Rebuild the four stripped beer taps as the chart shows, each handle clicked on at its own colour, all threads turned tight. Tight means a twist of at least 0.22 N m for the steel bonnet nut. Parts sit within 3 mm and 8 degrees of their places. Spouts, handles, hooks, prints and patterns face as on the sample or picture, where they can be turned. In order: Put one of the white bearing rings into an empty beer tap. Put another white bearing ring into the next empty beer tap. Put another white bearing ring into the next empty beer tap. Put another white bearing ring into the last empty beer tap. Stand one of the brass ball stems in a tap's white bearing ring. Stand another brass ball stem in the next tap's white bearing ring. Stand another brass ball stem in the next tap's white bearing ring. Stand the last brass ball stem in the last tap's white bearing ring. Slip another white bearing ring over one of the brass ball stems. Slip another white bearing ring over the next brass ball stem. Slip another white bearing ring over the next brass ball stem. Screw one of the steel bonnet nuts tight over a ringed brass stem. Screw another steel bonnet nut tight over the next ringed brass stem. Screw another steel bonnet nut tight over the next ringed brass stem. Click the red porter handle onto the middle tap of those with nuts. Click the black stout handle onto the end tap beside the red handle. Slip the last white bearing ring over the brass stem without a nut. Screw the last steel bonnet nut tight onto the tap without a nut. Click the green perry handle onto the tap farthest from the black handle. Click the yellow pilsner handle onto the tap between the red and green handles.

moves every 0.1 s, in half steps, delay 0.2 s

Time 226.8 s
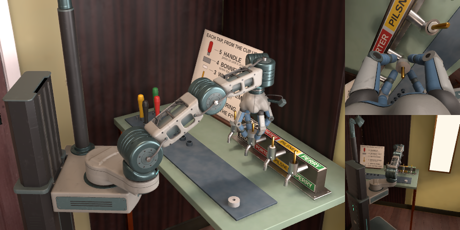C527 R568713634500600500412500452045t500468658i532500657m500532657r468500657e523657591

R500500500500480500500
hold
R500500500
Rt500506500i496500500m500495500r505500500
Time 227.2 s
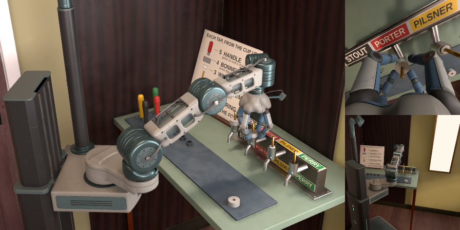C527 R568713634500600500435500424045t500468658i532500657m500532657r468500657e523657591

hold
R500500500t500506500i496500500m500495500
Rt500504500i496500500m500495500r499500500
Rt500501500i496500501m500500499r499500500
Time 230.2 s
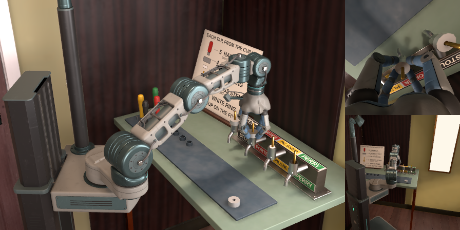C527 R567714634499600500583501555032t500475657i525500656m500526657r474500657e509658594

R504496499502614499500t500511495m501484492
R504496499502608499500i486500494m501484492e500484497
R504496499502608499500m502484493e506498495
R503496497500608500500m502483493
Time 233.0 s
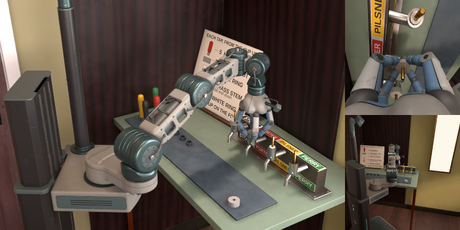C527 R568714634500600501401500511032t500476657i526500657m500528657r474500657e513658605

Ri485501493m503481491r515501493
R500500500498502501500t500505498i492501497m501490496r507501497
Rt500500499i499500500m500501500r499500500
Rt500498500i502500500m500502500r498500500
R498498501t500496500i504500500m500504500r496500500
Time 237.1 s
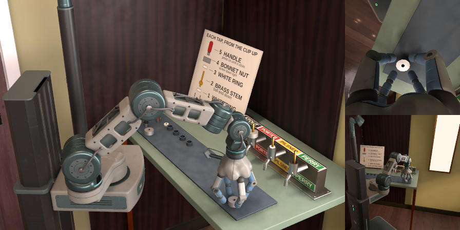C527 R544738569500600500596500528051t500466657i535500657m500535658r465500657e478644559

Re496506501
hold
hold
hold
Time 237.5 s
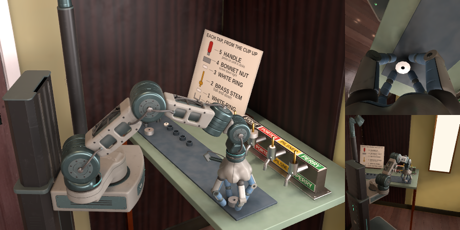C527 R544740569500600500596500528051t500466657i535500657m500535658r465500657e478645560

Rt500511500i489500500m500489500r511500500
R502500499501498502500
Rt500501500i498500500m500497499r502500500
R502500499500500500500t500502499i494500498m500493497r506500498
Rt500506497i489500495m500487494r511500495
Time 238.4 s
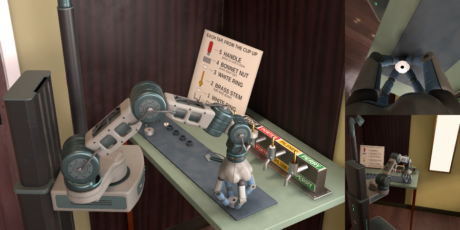C527 R544740569500600500596500528032t500474657i526500656m500525656r474500656e479645559

R500498500
R500486500
R501470502500496500500
R503450503500476500500
R505436506500450500500
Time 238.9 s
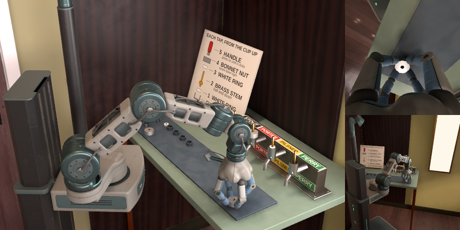C527 R544738569500600500596500528032t500474656i526500656m500525656r474500656e478645559

R510424510500424500500
R514420514500408500500e498484501
R520422522500400500500e508488504
R523430528500396500500e518492506
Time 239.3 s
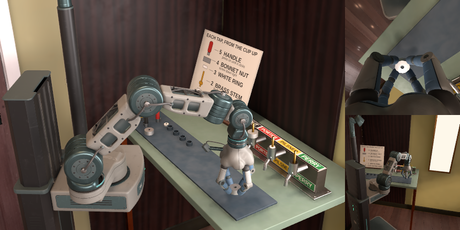C527 R546723570500600500575500566032t500474656i526500656m500525656r474500656e477639559

R527438530500396500500e523492507
R529444533500398500500e532500510
R533448538500398500500
R537454539500396500500
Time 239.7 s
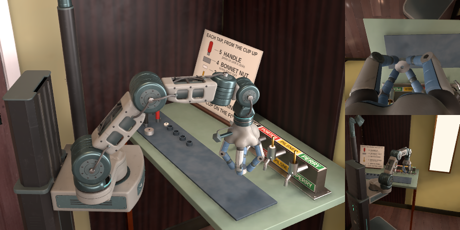C527 R550710576500600501517499599032t500474656i526500656m500525656r474500656e480638560

R540460543500396500500
R539464545499396498500
R543470547499396498500
R546474550500398500500
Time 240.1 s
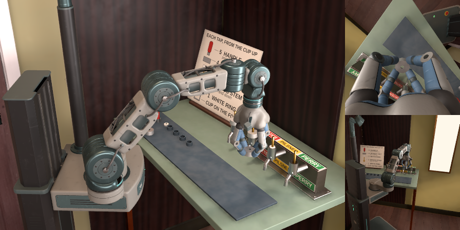C527 R559698585500600501435499576032t500474656i526500656m500525656r474500656e492640564

R550480555500398500500
R549486558500398500500
R552494558500400500500
R555502561502404499500
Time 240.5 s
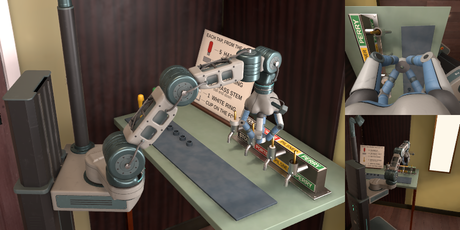C527 R568693595500600500402500517032t500474656i526500656m500525656r474500656e502637568

R547516552502420499500e565520545
R535524536500440497500e559532529
R518528516500466500500
R507522505500486500500
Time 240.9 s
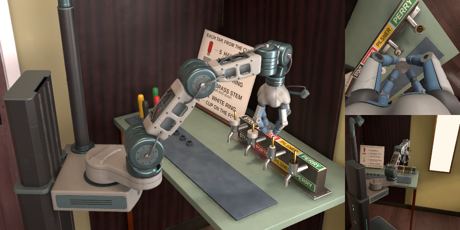C527 R578694608500600500414500450032t500474656i526500656m500525656r474500656e516637579

R498512501
hold
R500500500
hold
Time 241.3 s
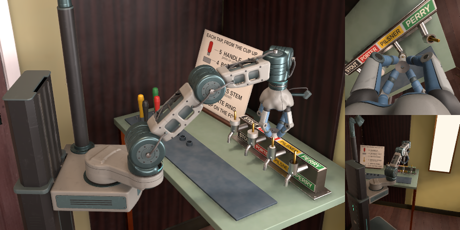C527 R581699610500600500423500436032t500474656i526500656m500525656r474500656e522643581

hold
R500502500
R500504500
R500506500
R500508500
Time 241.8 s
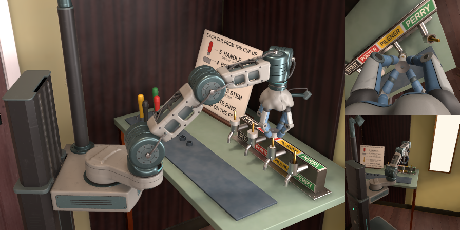C527 R581699610500600500423500437032t500474656i526500656m500525656r474500656e522643580

R500508500
R500510500
R500510500
R500508500
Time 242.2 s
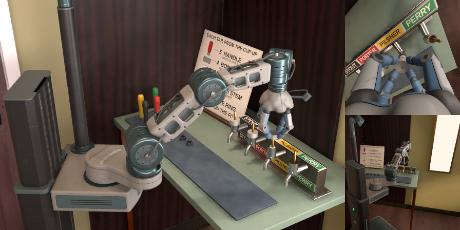C527 R581701610500600500423500437032t500474656i526500656m500525656r474500656e522644580

R500508500
R500510500
R499510498
R498508501
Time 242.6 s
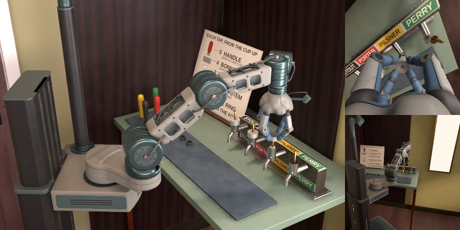C527 R581703610500600500423500437032t500474656i526500656m500525656r474500656e523647579

R500508500
R500510500
R500512500
R500510500
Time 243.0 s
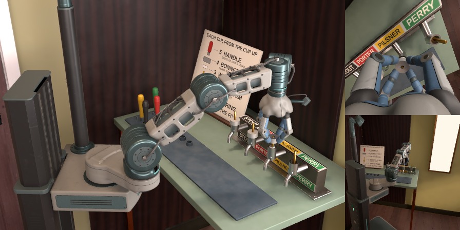C527 R581705610500600500423500437032t500474656i526500656m500525656r474500656e523649579

R499510498
R499510498
R500510500
R501510502
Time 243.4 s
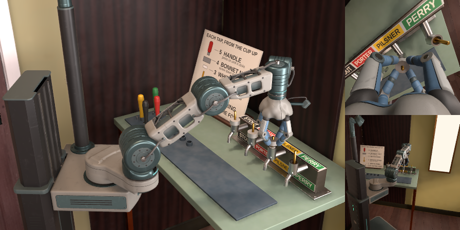C527 R581707610500600500423500437032t500474656i526500656m500525656r474500656e524651578

R500510500
R500510500
R500510500
R500512500
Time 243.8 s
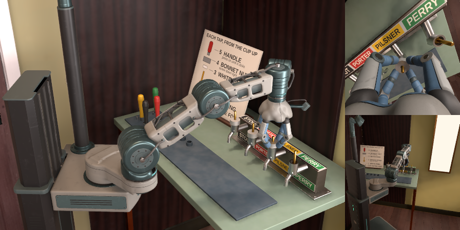C527 R581710610500600500423500437032t500474656i526500656m500525656r474500656e524653578

R500512500
R500510500t500508497m500484493
R500500500
hold
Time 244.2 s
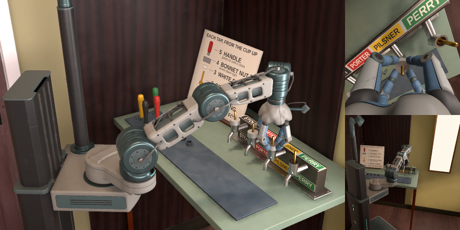C527 R581712610500600500423500437032t500475656i526500656m500525657r475500656e525656578

hold
hold
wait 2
R500500500500546500500
R500500500500592500500
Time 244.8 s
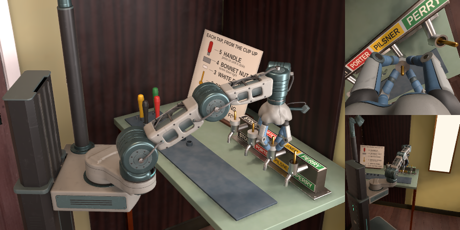C527 R581712610500600500423500437032t500474656i526500656m500525657r475500656e524655578

R500500500500608500500
R500500500500608500500
R500500500500608500500
R500500500500608500500
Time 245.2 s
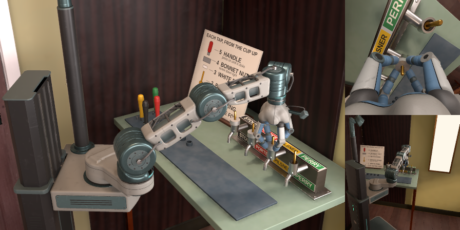C527 R581712610500600500401500485032t500474656i526500656m500525657r475500656e522655578

R500500500500608500500
R500500500500606500500
R500500500500606500500
R500500500500608500500
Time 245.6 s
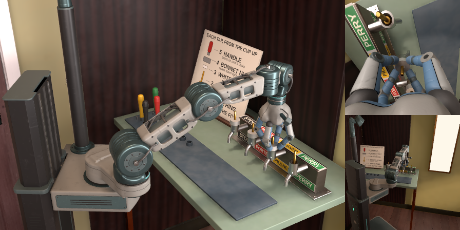C527 R581712610500600500422500562032t500474656i526500656m500525657r475500656e518655578

R500500500500608500500
R500500500500608500500e494504505
R500500500500608500500e501506502
R500502500500608500500e503504500
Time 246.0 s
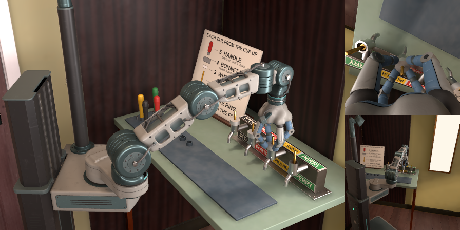C527 R581712610500600500502500600032t500474656i525500656m500525657r475500656e515654580

R500500500500608500500e501500502
R500500500500608500500e501498502
R500502500500608500500i486501494m500483492r513501494
R500502500500608500500
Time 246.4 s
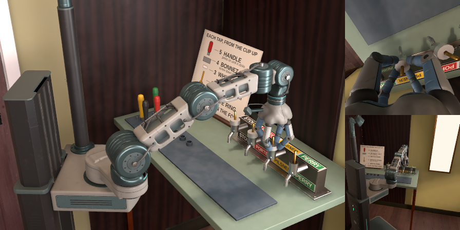C527 R581712610500600500567500575032t500474656i526500656m500525657r475500656e516655580

R500500500500608500500
R500500500500608500500
R500500500500608500500e499490498
R500502500500608500500
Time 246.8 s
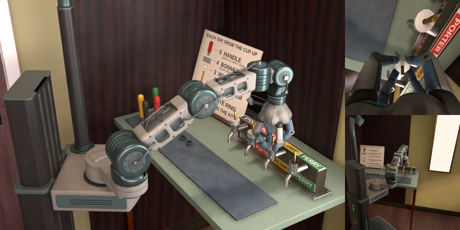C527 R581712610500600500600500492032t500474656i526500656m500525657r475500656e515656583

R500500500502608499500
R500500500500608500500
R500502500500608500500e497490490
R500502500500606500500e497438474
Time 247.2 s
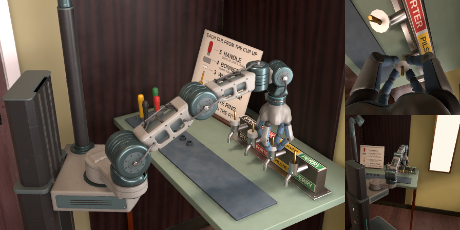C527 R581712610500600500563500422032t500474656i526500656m500525656r475500656e515657584

R500500500500612500500e497446484
R500502500500612500500
R500500500502608499500
R500500500502602499500
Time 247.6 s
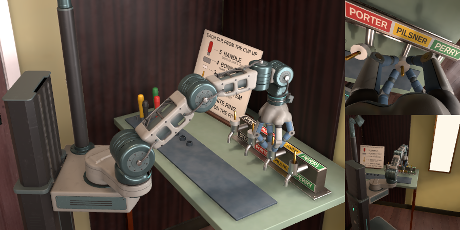C527 R581712610499600500497500400032t500474656i525500656m500525656r474500656e515649581

R500500500500574500500
R500500500500542500500
R500500500500526500500
R500500500500522500500
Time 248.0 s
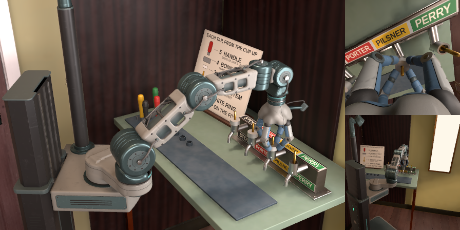C527 R581712610500600500430500429032t500474656i525500656m500525656r474500656e514648581

R501500502500522500500
R503500500500524500500e503508500
R504500499500524500500
R500500500500524500500
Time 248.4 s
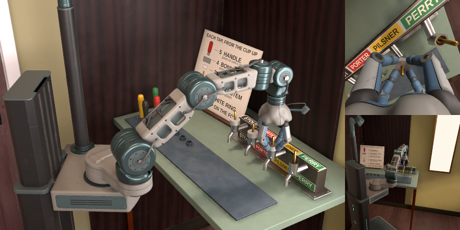C527 R581712610500600500418500442032t500474656i525500656m500525656r474500656e514648581

R500502500500528500500
R501502502500556500500
R500500500503584500500
R500502500500564500500
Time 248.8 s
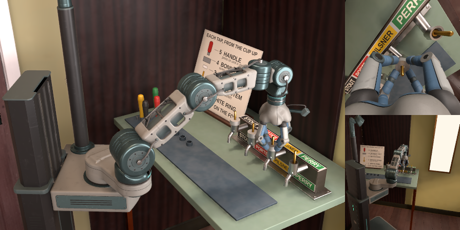C527 R581712610500600499410500457032t500474656i525500656m500525656r474500656e514651582

hold
hold
R500500500500500500500
hold
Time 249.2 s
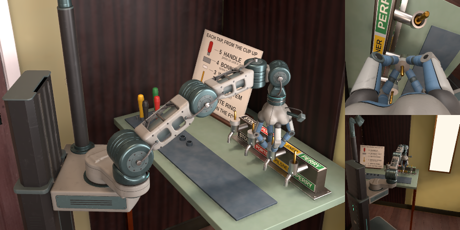C527 R581712610500600500400500497032t500474656i525500656m500525656r474500656e515656586

hold
Rt500506498i489501496m500487494r511501496
Rt500502499i496500498m500495498r504500498
Rt500499500i501500500m500501500r499500500
Rt500497500i503500500m500503500r497500500
Rt500497500i503500500m500503500r497500500
R500502500
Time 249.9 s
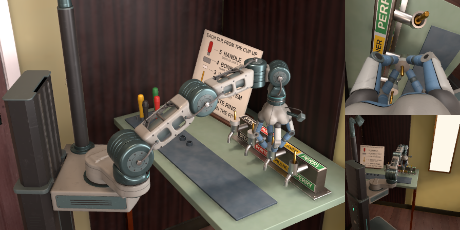C527 R581712610500600500400500497036t500473657i527500657m500527657r473500656e515656586

Rm500502500
Rt500498500i502500500m500502500r498500500
R500500500500496500500t500498501m500503501r498500501
R500500500500460500500i502500501r498500501e501502502
R500500500500418500500e501502502
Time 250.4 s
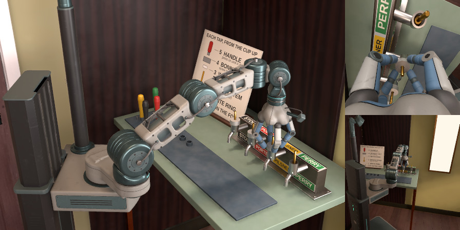C527 R581712610500600500400500496041t500470657i530500657m500530657r470500656e515656586

R500500500500396500500
R502500499500392500500i501500500r499500500
R502500499500392500500
R500500500500394500500
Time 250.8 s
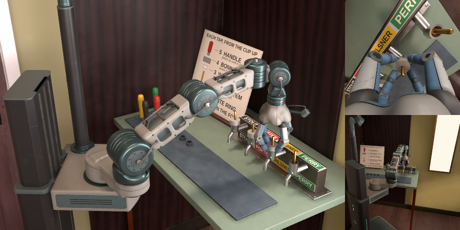C527 R581712610500600500420500440044t500468658i531500658m500531658r469500657e515656585

R500498500502404499500
R502498499502418499500
R499500498500424500500
R500500500500414500500
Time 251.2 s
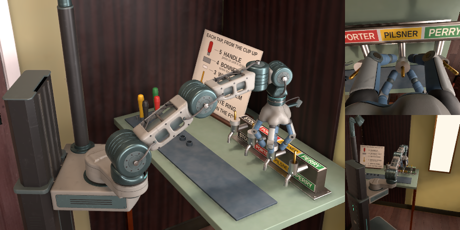C527 R581712610500600500476500403044t500468658i532500657m500531658r468500657e515656582

R500500500500400500500e515502483
R502500499500394500500
R500502500501392502500
R498500501501392502500
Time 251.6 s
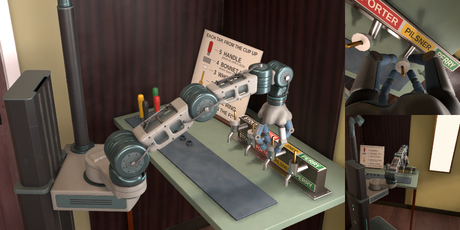C527 R581712610500600500550499413044t500468658i532500657m500531658r468500657e517657579

R498500501500392500500
R500502500500394500500
R500502500501394502500
R500500500501392502500
